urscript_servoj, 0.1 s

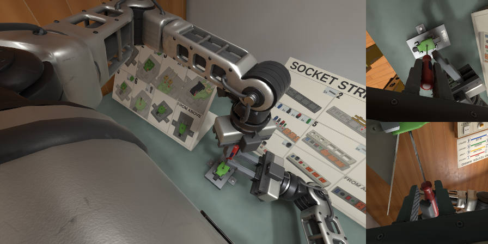R joints 19 8 -42 71 -59 75 -102, 324 105 914, -32 93 16, -94 -33 0, 26. L joints 80 40 -94 126 -102 86 143, 321 113 945, -1 0 -100, 83 -56 0, 17. Torso joints 466. Base. Head 46 53. Camera 92 53 1331, 42 43 -80, 72 -70 0
servoj([0.3321, 0.1386, -0.7326, 1.2452, -1.0365, 1.3064, -1.7802]) # right
rq_move(195) # right
servoj([1.3947, 0.7014, -1.6358, 2.2023, -1.7792, 1.5028, 2.4936]) # left
rq_move(215) # left
set_torso([0.466])
set_base([0.000, 0.000, 0.0000])
set_head([0.7981, 0.9201])

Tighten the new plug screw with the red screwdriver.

servoj([0.3321, 0.1376, -0.7326, 1.2415, -1.0364, 1.3078, -1.7830]) # right
servoj([1.4089, 0.6980, -1.6540, 2.1998, -1.7745, 1.4921, 2.0952]) # left
rq_move(255) # left
set_base([0.000, 0.000, 0.0002])
